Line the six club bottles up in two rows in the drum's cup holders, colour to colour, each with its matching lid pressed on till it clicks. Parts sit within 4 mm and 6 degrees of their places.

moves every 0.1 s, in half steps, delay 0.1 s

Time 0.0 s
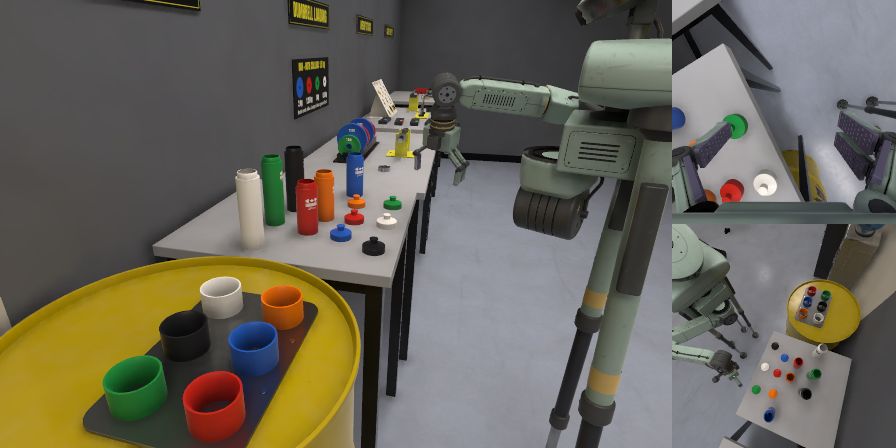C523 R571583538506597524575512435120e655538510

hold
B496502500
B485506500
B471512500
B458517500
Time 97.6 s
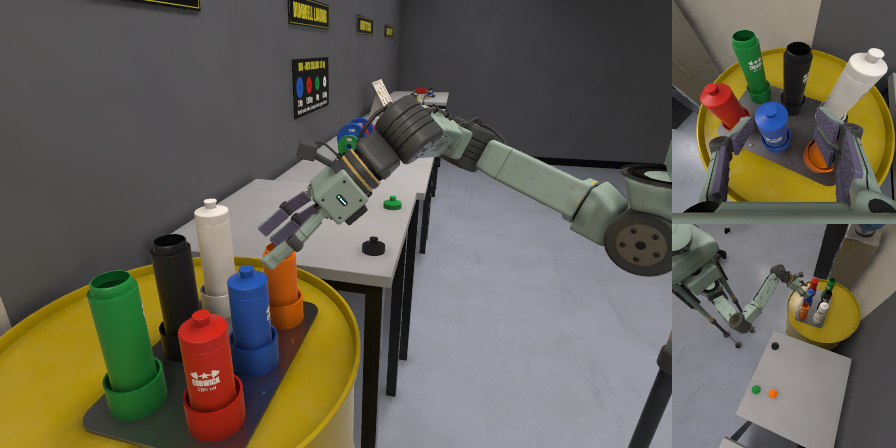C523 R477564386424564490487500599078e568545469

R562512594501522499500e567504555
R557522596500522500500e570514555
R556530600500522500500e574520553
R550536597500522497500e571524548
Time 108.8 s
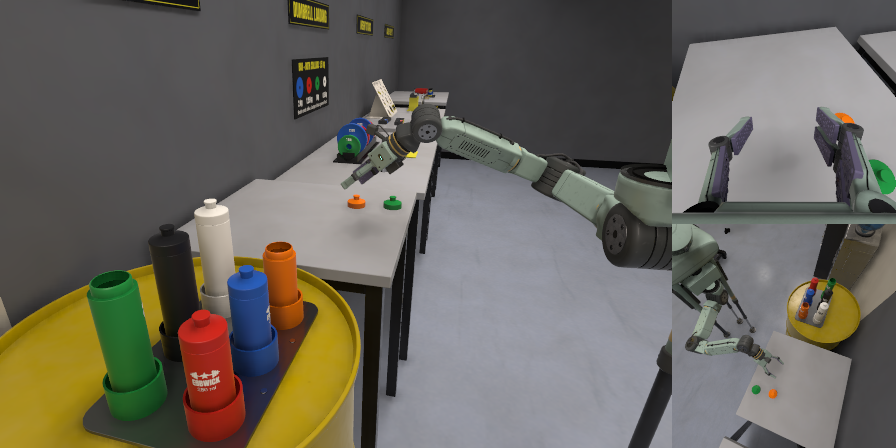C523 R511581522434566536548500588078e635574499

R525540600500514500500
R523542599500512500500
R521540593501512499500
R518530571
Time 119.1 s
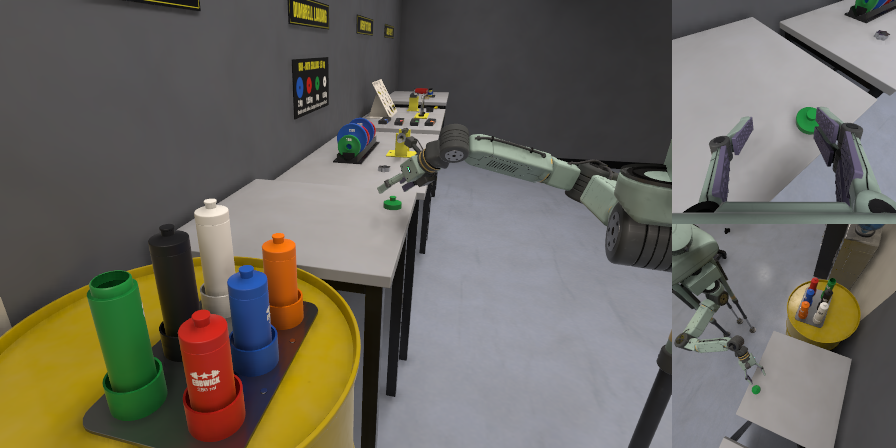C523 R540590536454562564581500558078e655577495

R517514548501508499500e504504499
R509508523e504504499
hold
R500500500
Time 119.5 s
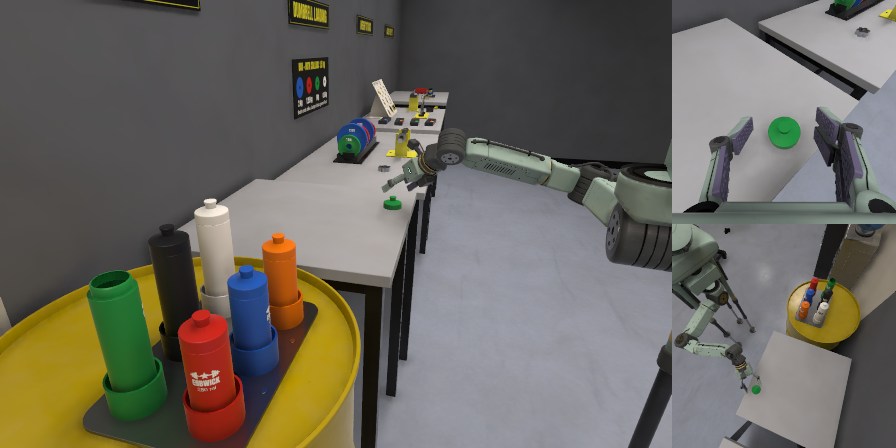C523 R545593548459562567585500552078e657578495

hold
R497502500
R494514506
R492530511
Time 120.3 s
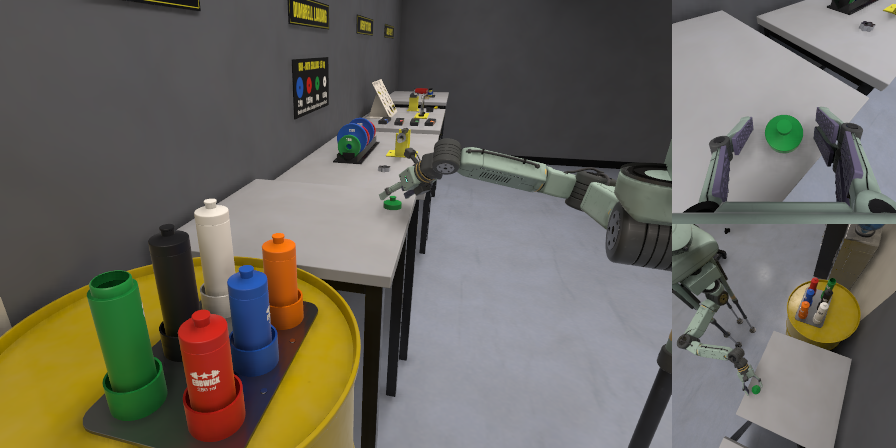C523 R543600550459562567585499552078e655582494

R501512501
R500506500
hold
hold
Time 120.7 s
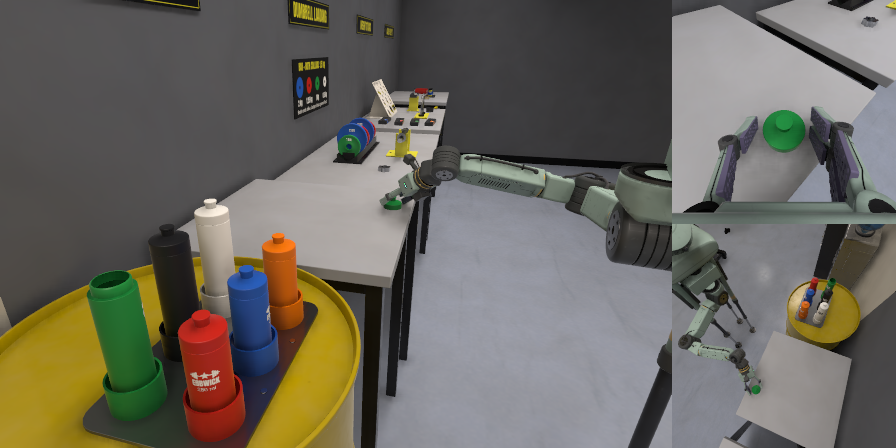C523 R543605551459561567585499552062e655584494

hold
R491484483
R481468462500498500500
R470450437500490500500
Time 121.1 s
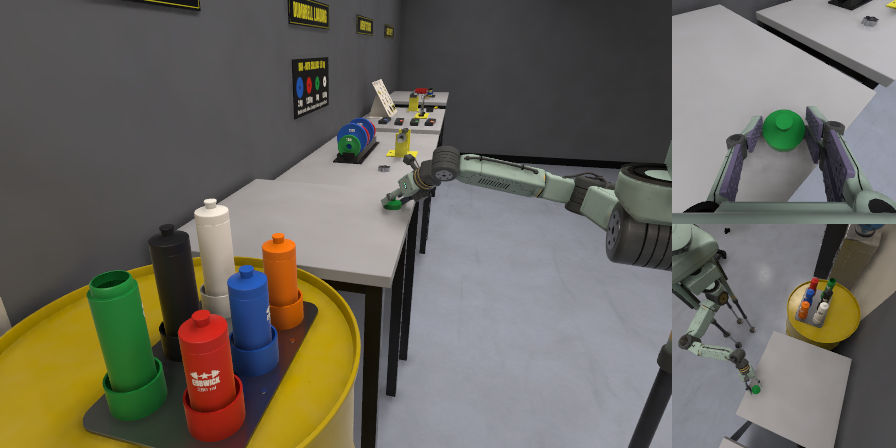C523 R543605551459562567585499552054e655584494

R464440423500486500500
R458436414500482500500
R455438411500482500500
R454442410500482500500
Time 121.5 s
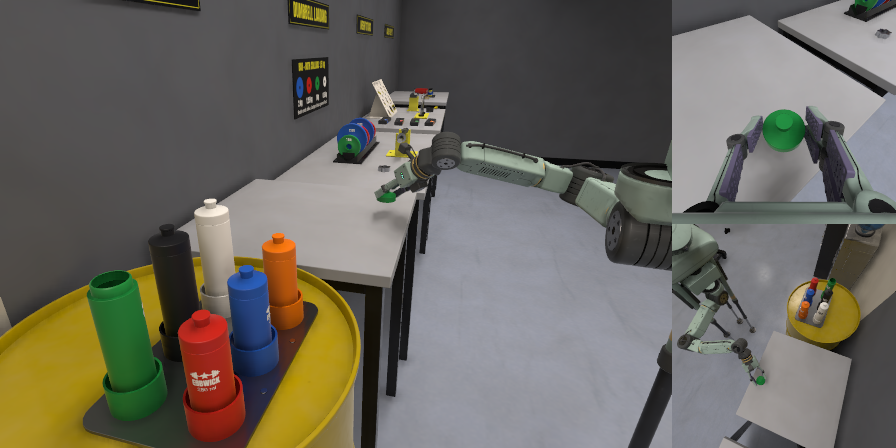C523 R536594537454561564581500558054e651577496

R451446407499482501500
R453452408499482501500
R450454406500482500500e449460506
R450458406500482500500e448462505
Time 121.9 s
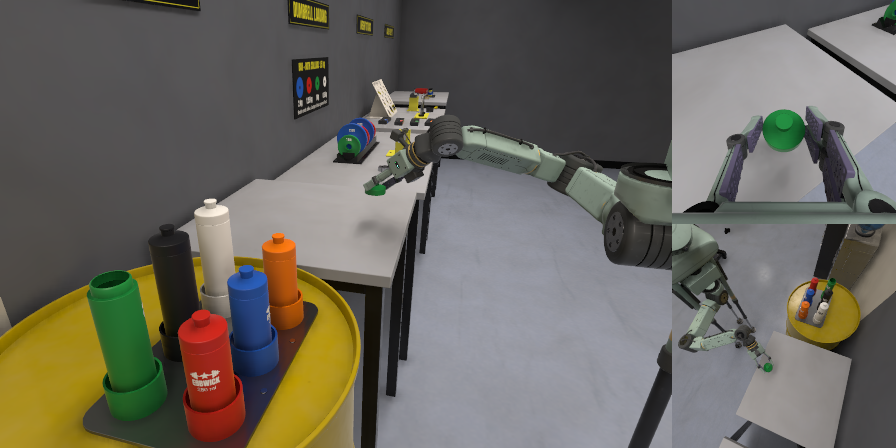C523 R525580515445561557572500570054e643571498

R448460401500482500500e439462502
R448466404500482500500
R445468401500482500500
R444470400500482500500
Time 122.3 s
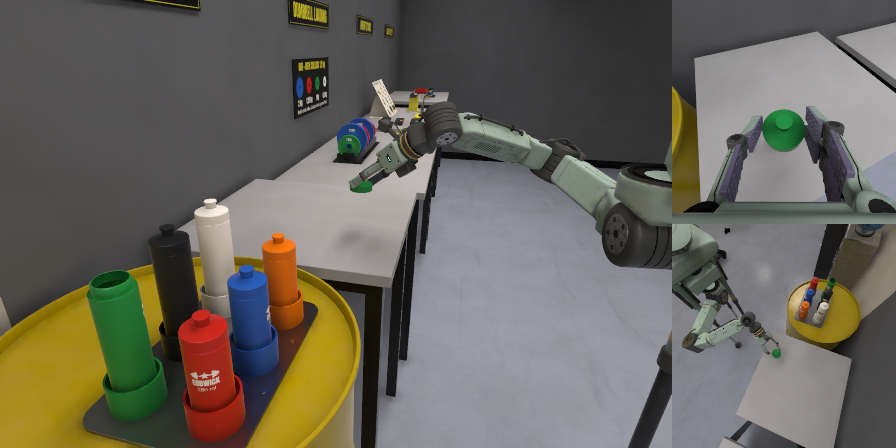C523 R514572494438561549562500578054e631563498

R445472399500482500500
R447474403499482501500
R447472403499482501500e426470481
R445472401500482500500e429464478
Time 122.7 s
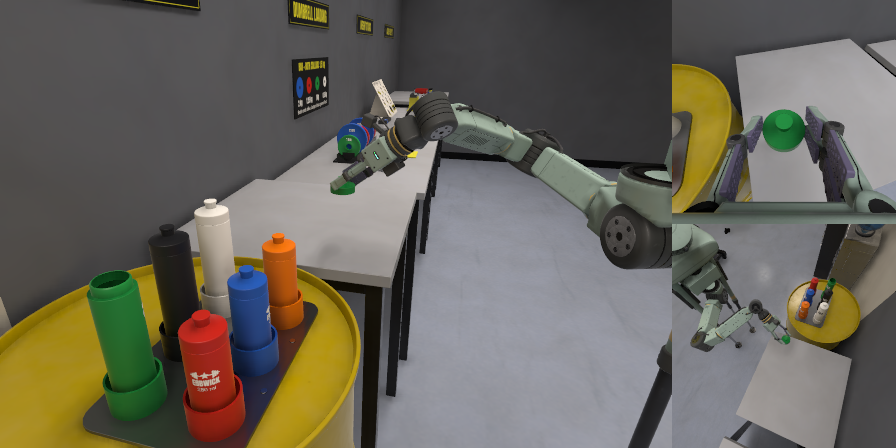C523 R503566473432561541551500586054e615557497

R447472400500482500500
R447472403500482500500
R445472399500482500500
R445472399500482503500
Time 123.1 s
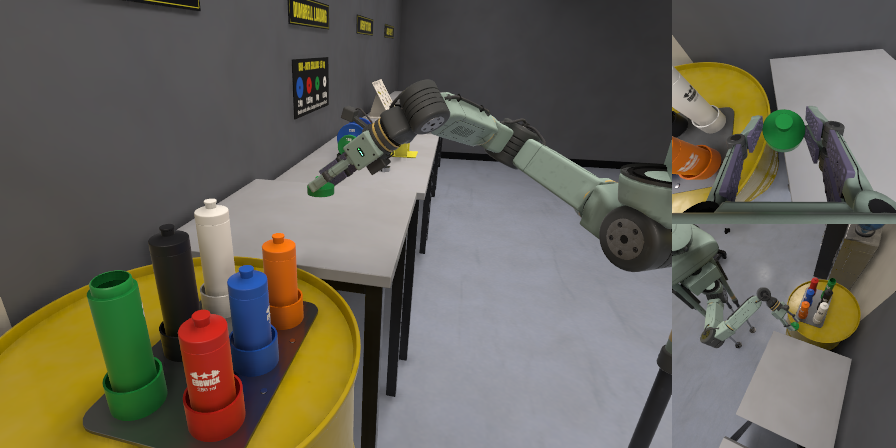C523 R493560454428562533541500591054e599550491

R447472400500482503500
R448472401500482500500e433476454
R447472400500482500500e436474448
R445472399499482501500e437476444
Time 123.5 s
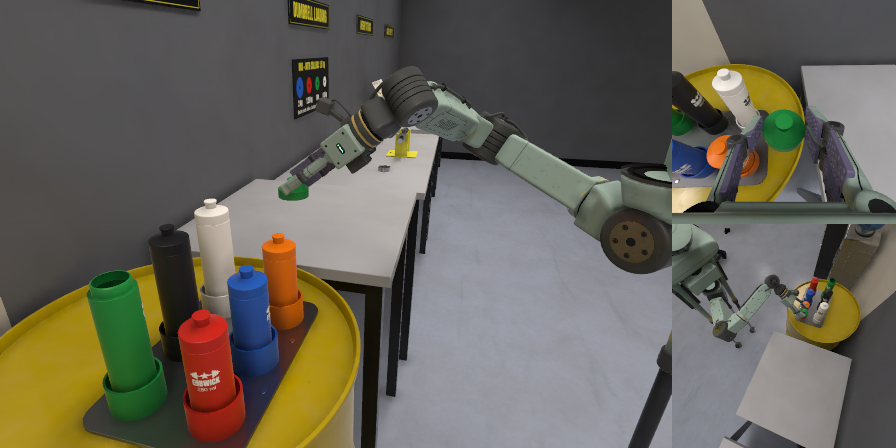C523 R480554430424562522528499596054e583545481

R448472401499482501500
R447472400500482500500
R447472400501482501500
R445474401500482503500
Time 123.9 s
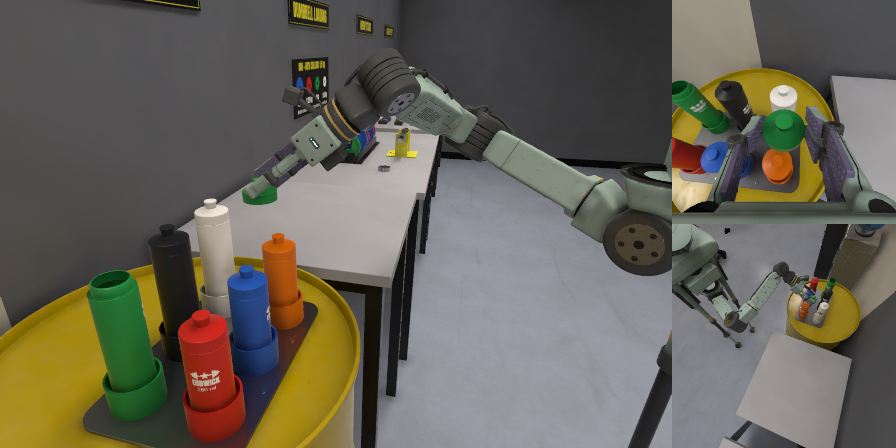C523 R470549411423562513517500599054e569540468

R444478403499482501500
R441486403499482501500e453494425
R437492402500480503500e454496421
R434502404500482503500e455506420
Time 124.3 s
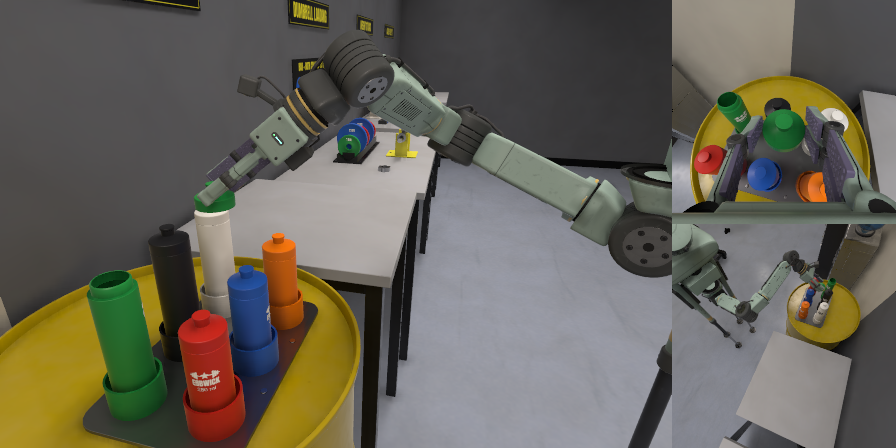C523 R458544390422562503504500600054e557538452

R431514410499482501500e457516418
R429530421499482501500
R429542430500484503500
R444542451500488503500
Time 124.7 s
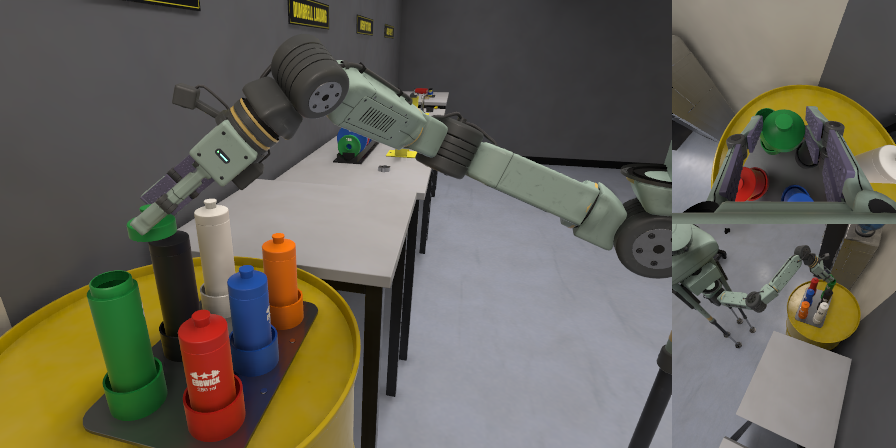C523 R444545370422562492490500600054e548541434

R462534471
R479520490
hold
R499502501500500500500
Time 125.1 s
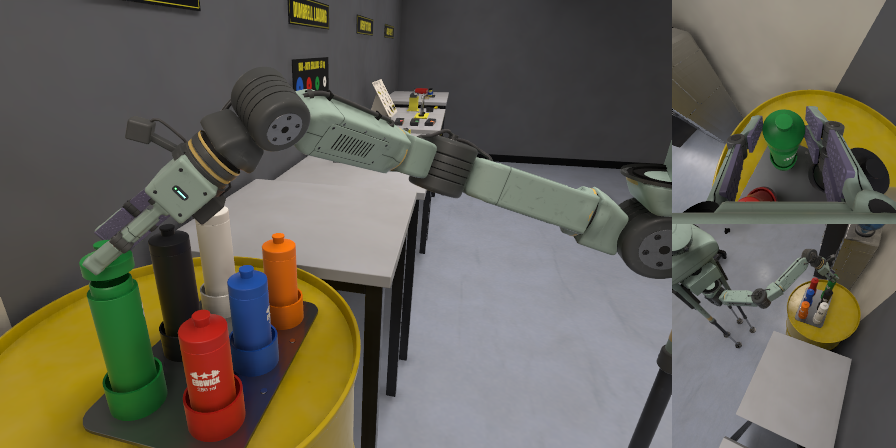C523 R433553360422561487483500599054e544546425

R501500501
hold
R501506501
R499512501
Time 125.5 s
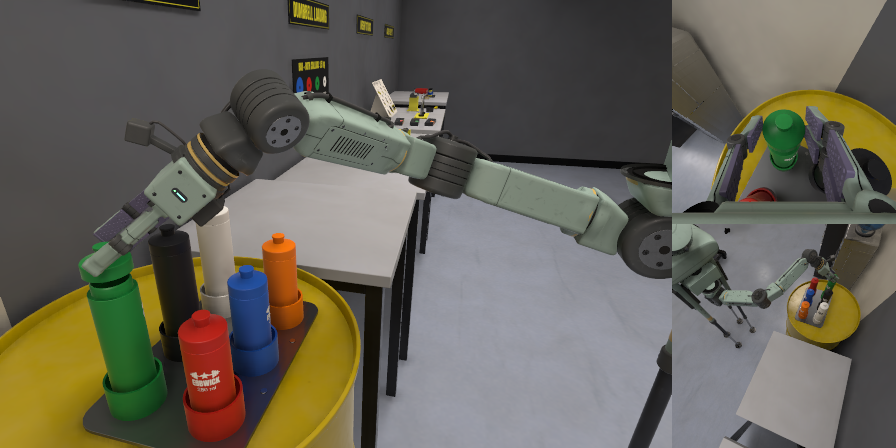C523 R433553360422561487483500599054e544546425

R499522501
R500528500
R500532500
R499530499
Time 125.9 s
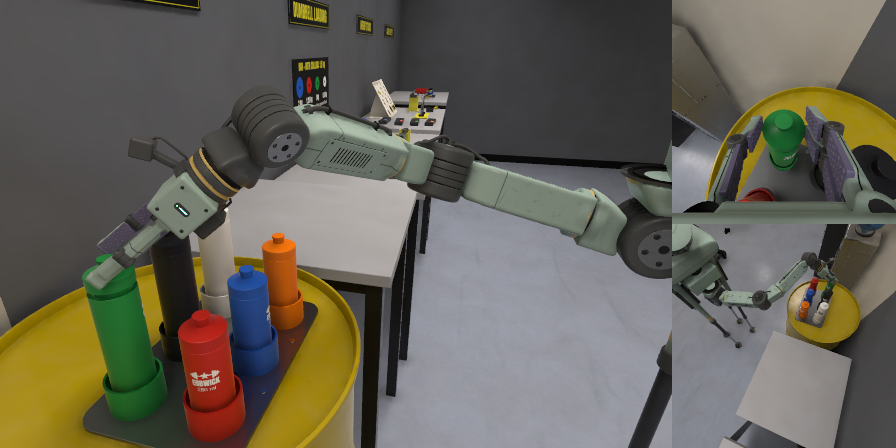C523 R433558360422561487483500599054e544548426

R497530500e499508507
R496540501
R494540500
hold
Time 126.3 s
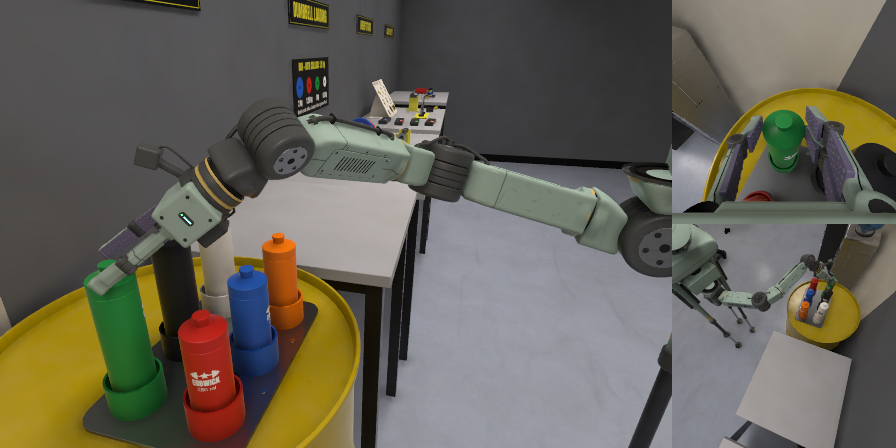C523 R433559360420559487483500599054e544549428

hold
R496522501
R497506503501500490510
R499502501501500493500
R499502501
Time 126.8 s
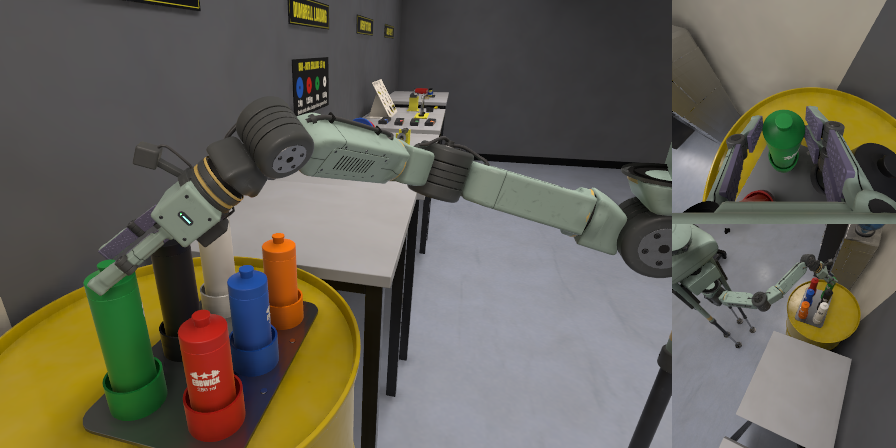C523 R433559360421559486483500599054e544549428

hold
R503496500499500499514
R516490501
R533482507500500500500
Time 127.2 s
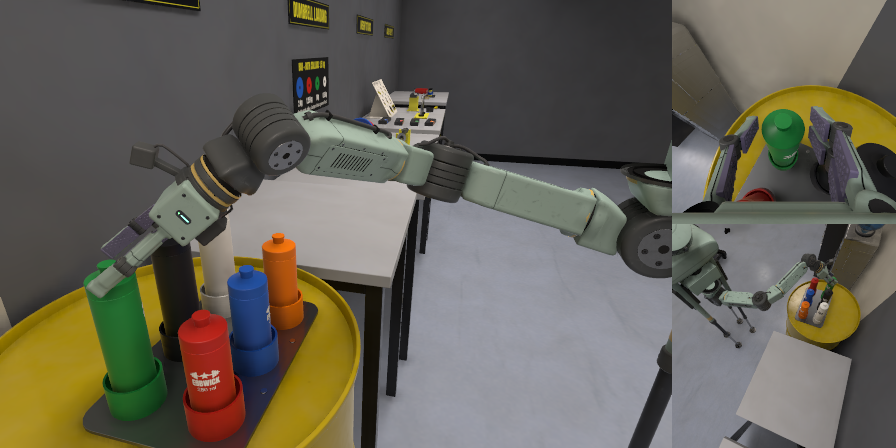C523 R433559360422561487483500599067e544549427

R552470509
R568462511
R578460512e526470548
R582458513e529466548
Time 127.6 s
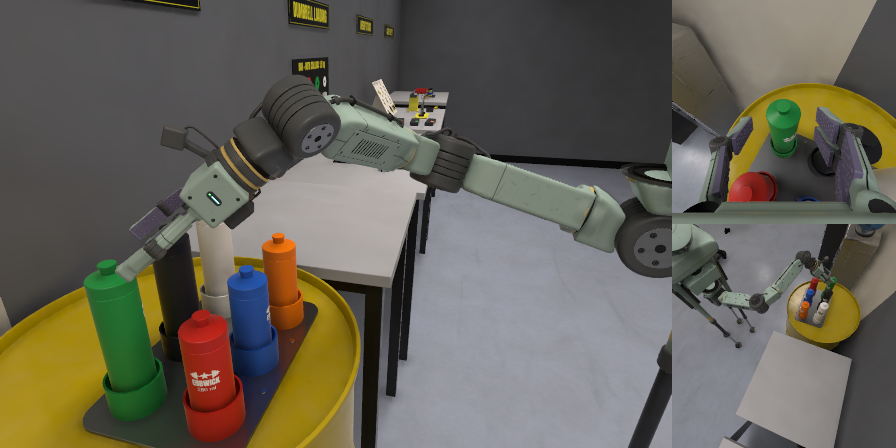C523 R444553362422561487483500599078e547546435

R579460513
R571462514
R557472511
R538482507
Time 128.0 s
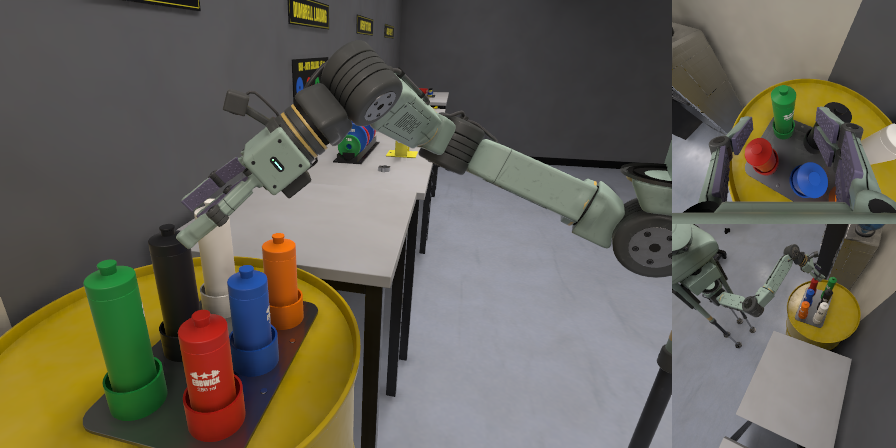C523 R460545365422561487483500599078e553540445

R518490501
hold
hold
hold
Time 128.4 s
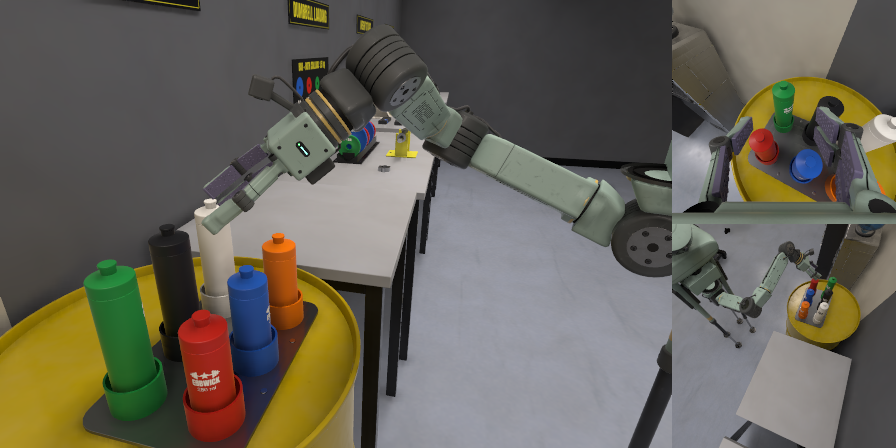C523 R465542366422561487483500599078e555538447

hold
hold
hold
hold
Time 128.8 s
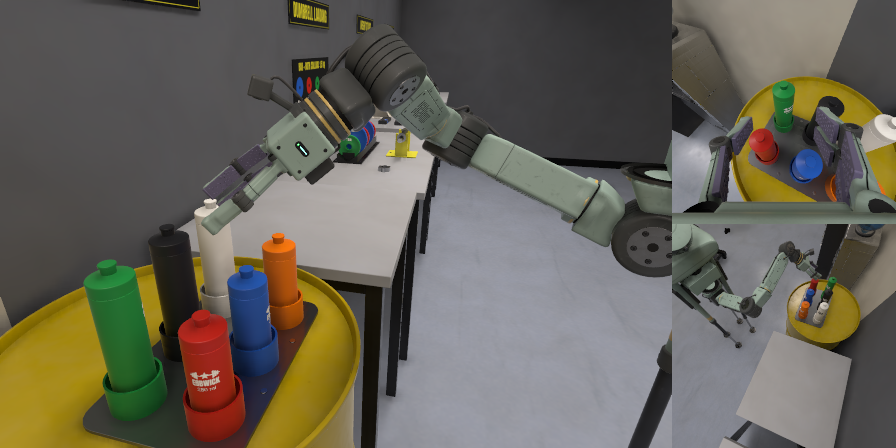C523 R465542365422561487483500599078e555538447

hold
hold
hold
hold
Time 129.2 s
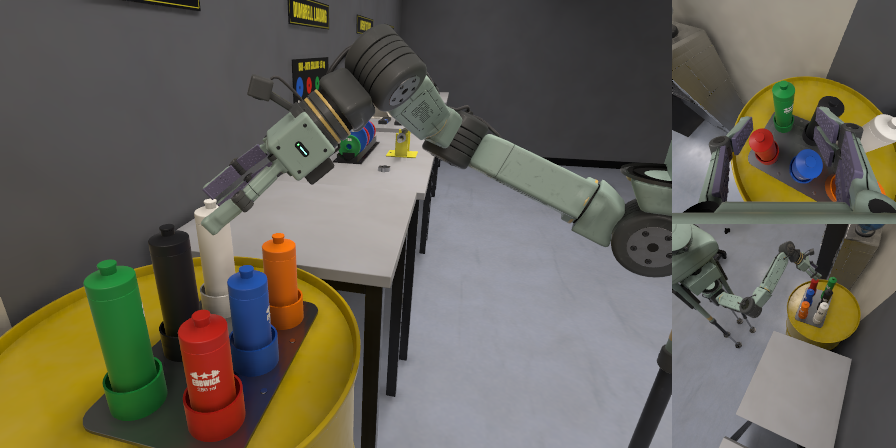C523 R465542365422561487483500599078e555538447

done
